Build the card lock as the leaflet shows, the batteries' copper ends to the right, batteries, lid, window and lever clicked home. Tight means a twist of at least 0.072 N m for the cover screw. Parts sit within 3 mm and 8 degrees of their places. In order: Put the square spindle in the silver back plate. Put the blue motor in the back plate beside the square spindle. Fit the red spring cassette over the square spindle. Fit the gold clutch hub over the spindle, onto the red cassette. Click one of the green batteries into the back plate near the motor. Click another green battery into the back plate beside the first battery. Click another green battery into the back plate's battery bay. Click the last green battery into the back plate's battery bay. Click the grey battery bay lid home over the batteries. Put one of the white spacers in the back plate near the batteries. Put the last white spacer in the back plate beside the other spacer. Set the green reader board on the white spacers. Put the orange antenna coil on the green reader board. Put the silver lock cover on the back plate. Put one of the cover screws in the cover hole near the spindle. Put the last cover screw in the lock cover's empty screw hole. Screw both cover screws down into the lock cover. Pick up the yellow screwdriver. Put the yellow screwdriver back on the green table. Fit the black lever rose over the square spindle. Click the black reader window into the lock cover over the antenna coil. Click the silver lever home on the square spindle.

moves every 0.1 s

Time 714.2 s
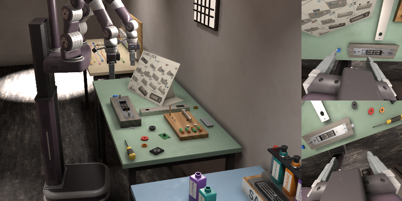C522 R447659729499600501510501400094e411548754 L472667818501600500509500400094e426561841

R499499501500500500460 L499499501
R504502505500500500460 L499495505500499500500
R512506511500500500460 L498488512500497500500
R523511519500500500476 L498485526500493500500
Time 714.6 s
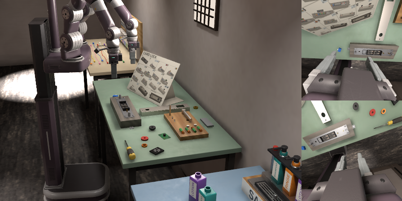C522 R451661732499600501510501400030e413549754 L471664821501600500513500401094e425560843

R533517527 L498486542500489500500
R541521533500500499500 L498489554500486500500
R545523536 L497492560500483500500
R546524537 L497494562500481500500
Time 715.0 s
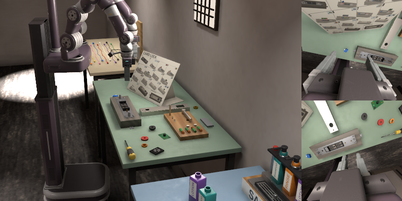C522 R469670745498600500510500400030e428556757 L471660844501600499534499406094e422554854

R546525537 L497494562501480500500
R547524536 L497494562501480501500
R547524536 L496495563501480501500
R547525536 L497495563501480500500
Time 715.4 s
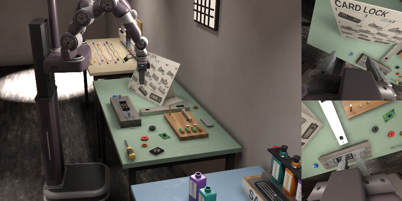C522 R488681760498600500510500400030e444568764 L470658870500600499560499420094e419552866

R547525537500500498500 L497495563501481500500
R546525536 L497497560501483500500
R546525536 L497499555501486501500
R544526533 L498503543501489501500
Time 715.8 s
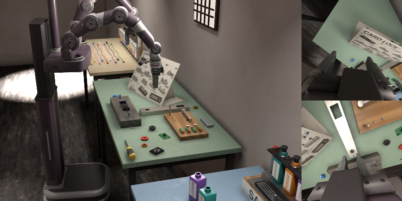C522 R506690773499600499510499400030e457584773 L469657892500600499575499434094e419553878

R540527530 L498507529501493500500
R529525522 L499506515
R517521513 L498502505501499500500
R508513505 L498500500
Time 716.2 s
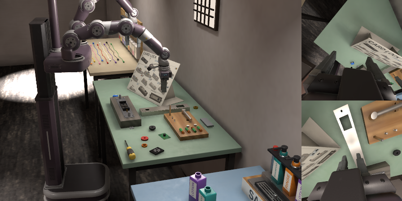C522 R519701784499600499510500400030e464602778 L469659900500600499579499439094e420555882

hold
hold
hold
hold
hold
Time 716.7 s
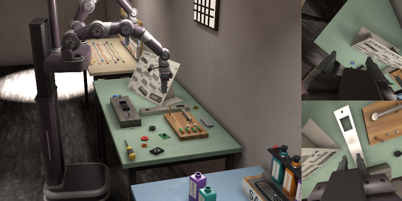C522 R520702784500600500510500400030e464604779 L469659900500600499579500439094e420555882

hold
L498498499
R498498499
hold
hold
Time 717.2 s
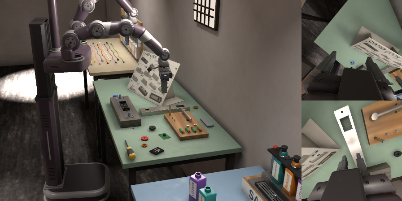C522 R519702784500600500510500400030e464603778 L468659900500600499579500439094e420555882

hold
B500496502
B500486506
B500471511
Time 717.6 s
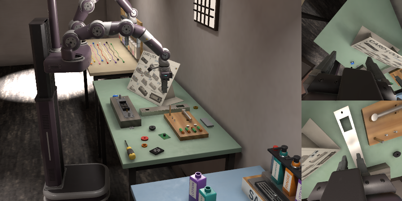C522 R520702783500600499511499401030e464603777 L468659899500600499580499440094e420555880

B499458516
B499448521
B500441524
B500437525
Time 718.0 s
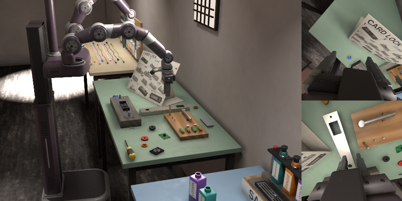C522 R524702768500600500517500401030e469603761 L465659880500600500584500445094e418554862

B500438525
B500443523
L499499501 B500452519
B500463515
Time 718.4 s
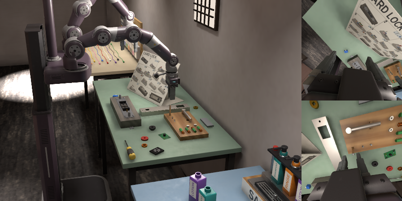C522 R529702757500600500523500403030e475603745 L464659865500600500587500450094e418555841

B500476510
B500489505
hold
hold
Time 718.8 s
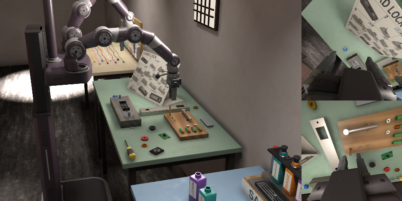C522 R531702754500600500525500403030e477603741 L463659861500600500588500452094e418555836

hold
hold
hold
hold
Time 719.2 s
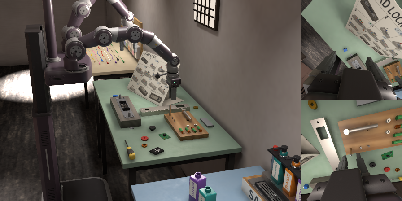C522 R531702754500600500525500403030e477603740 L463659861500600500588500452094e418555836

hold
hold
R499501500
R499504500
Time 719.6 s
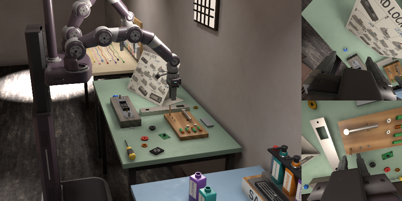C522 R531703754500600500525500403030e477604740 L463659861500600499588500452094e418555836

R499506500
R500505500
R500505500
R499505500
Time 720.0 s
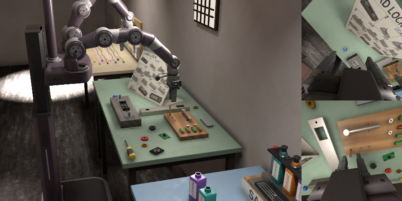C522 R531705754500600500525500403030e477606741 L463659861500600499588500452094e418555836

R499505500
R499505499
R499506499
R499505499
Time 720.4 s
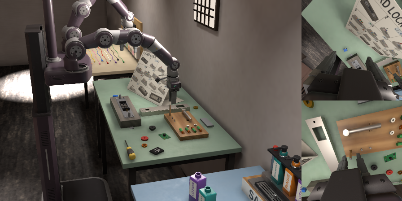C522 R531708754500600500525500403030e478608741 L463659861500600499588500452094e418555836

hold
R499500500
hold
hold
R493504500
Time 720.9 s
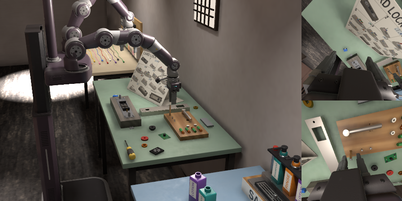C522 R531709754500600500525500403030e478609741 L463659861500600499588500452094e418555836

R488510502500499500500
R488515502
R492517501
R496515500
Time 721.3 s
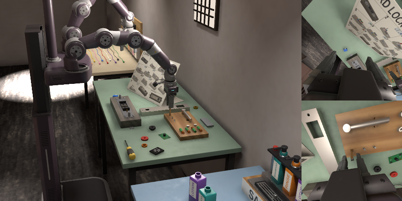C522 R527715755500600500525500403030e477611742 L463659861500600499588500452094e418555836

R498511499
R499505499
hold
hold
R499499500500500499470
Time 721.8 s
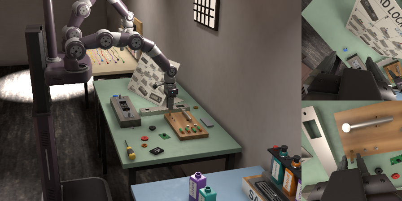C522 R527718755500600500525500403030e478614742 L463659861500600499588500452094e418555836

hold
hold
hold
R499498499
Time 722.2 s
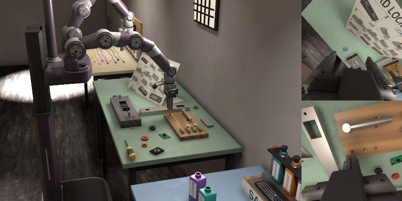C522 R527718755501600500525499403007e478613742 L463659861500600499588500452094e418555836

R499494499
R499489499
R499487500
R499487500
